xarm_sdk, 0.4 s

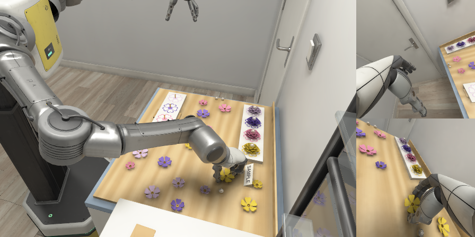R 741 -440 28, 1 0 -100, 91 41 1, 54, tips 12 13 134, 26 84 135, 7 83 135, -11 43 71. L 642 189 336, 0 0 -100, -100 0 0, 104, tips 9 10 133, 25 -112 135, 6 -113 135, -11 -113 131. Base. Camera 524 -952 702, 8 77 -64, 100 -9 1
right.set_servo_cartesian([740.6, -440.1, 27.7, 179.5, 0.1, 114.2])
right.set_gripper_position(443)
right.move_thumb(12.5, 13.3, 134.0)
right.move_index(25.8, 84.1, 135.4)
right.move_middle(6.5, 83.0, 135.4)
right.move_ring(-10.5, 43.5, 70.7)
left.set_servo_cartesian([642.3, 189.3, 335.7, 179.9, 0.1, -90.0])
left.set_gripper_position(850)
left.move_thumb(8.8, 9.9, 133.1)
left.move_index(24.9, -112.5, 134.8)
left.move_middle(6.5, -112.5, 135.3)
left.move_ring(-11.4, -113.3, 131.3)
base.move(0.0, 0.0, 0.0)

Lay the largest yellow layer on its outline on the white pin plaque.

right.set_servo_cartesian([736.0, -435.8, 49.8, 179.3, 0.1, 114.0])
right.set_gripper_position(404)
right.move_thumb(12.5, 16.2, 134.0)
right.move_index(25.8, 82.1, 135.4)
right.move_middle(6.6, 83.1, 134.5)
right.move_ring(-10.5, 43.5, 68.8)
left.set_servo_cartesian([642.9, 188.7, 335.6, 179.9, 0.1, -90.0])
base.move(0.0, 0.1, 0.0)
